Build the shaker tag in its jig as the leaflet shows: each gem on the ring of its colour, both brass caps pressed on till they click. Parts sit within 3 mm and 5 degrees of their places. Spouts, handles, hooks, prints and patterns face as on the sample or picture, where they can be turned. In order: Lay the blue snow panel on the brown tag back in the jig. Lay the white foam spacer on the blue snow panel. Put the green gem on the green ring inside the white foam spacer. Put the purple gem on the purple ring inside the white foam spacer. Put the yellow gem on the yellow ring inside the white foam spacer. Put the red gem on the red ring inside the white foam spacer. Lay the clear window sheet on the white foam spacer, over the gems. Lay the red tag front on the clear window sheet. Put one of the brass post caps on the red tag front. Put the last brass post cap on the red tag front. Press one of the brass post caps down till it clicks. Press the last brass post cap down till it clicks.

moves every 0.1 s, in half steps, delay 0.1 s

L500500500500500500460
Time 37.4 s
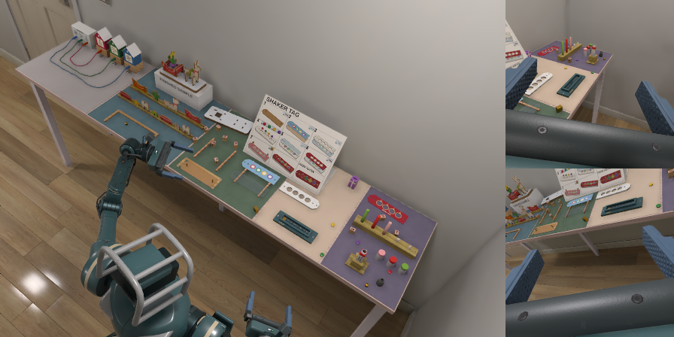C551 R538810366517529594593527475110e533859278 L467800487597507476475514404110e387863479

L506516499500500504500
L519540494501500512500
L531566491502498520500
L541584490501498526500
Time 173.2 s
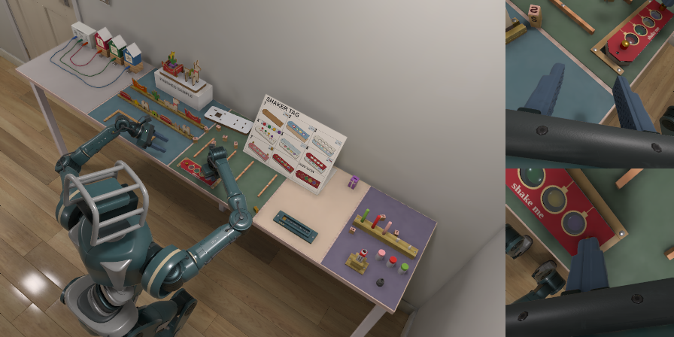C551 R488877530490598519589500546000e516836450 L433867568582558496496499400054e332868532

R500534500
R500540502496500500500
R500542502
hold
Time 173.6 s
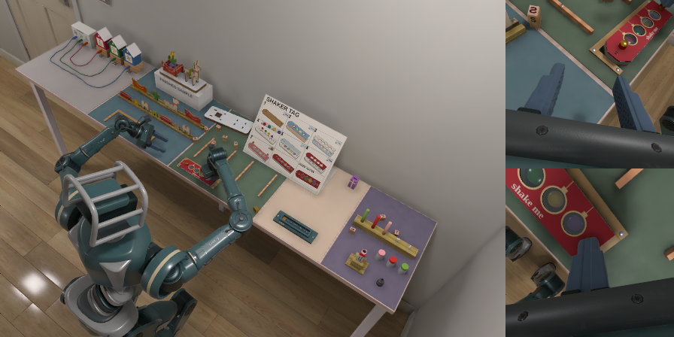C551 R488877530491597521589499546000e516837450 L432867568582557496496500400054e332868532

hold
R500546500
R500550502
R500552502
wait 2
R500530500
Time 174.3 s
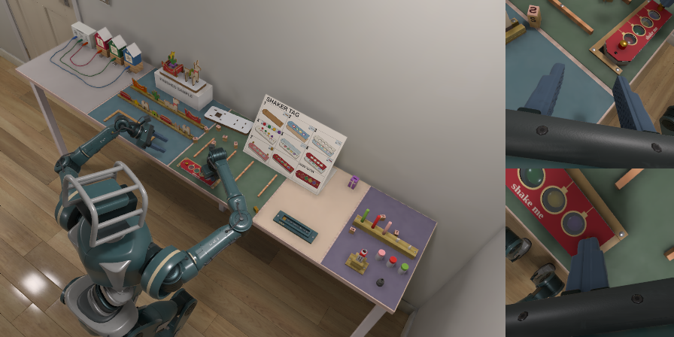C551 R488877530491597521589498546000e516837450 L432867568582557496496500400054e332868532

R500506500494500501540
R496484500498502502540
R488464499506506503540
R476466497514512505540
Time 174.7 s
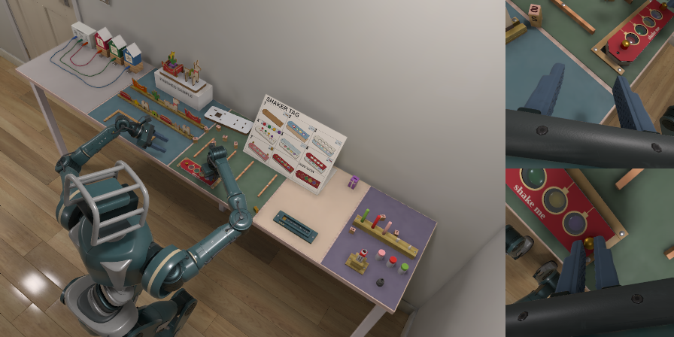C551 R487875530490597520589500545016e516836450 L433867568582558496496499400054e332868532

R466488498519518508540
R460502498523522510500
R458502498527522511500e521508474
R460502498527522509500
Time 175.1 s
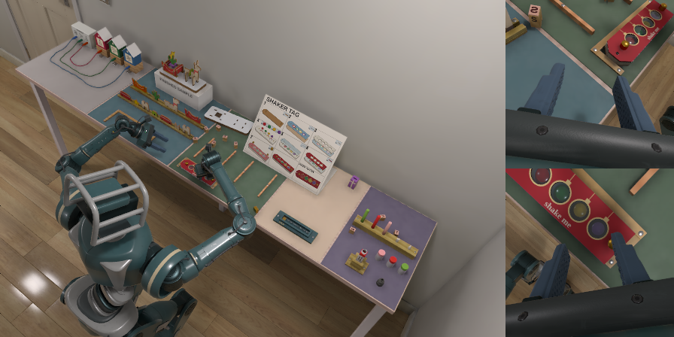C551 R480872530488592536595500532052e519836446 L433867568582558496496499400054e332868532

R460502498525522507500
R460502498526522505500
R462500498528524505500
R462500498528524505500
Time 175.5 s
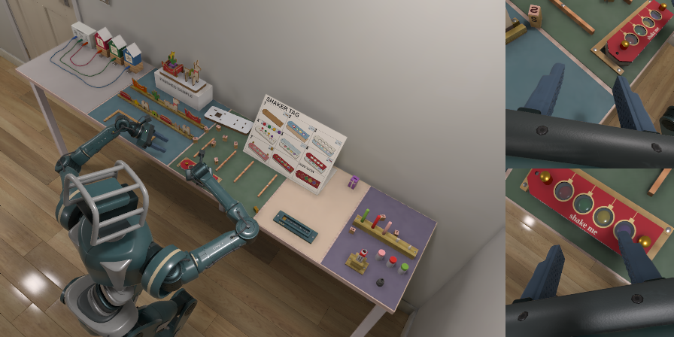C551 R471872529492582556599499515060e522838442 L433867568582558496496499400054e332868532

R462502498526522503500
R460502498526522501500
R462500496526522501500
R464498496526522499500
